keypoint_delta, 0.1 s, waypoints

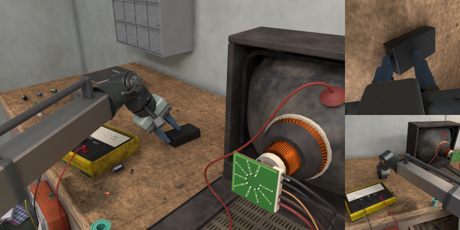R -24 439 802, 48 81 35, 65 -59 48, 36. Camera 479, -2 43 90, 100 4 0

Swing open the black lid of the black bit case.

R501479500499499500499500500
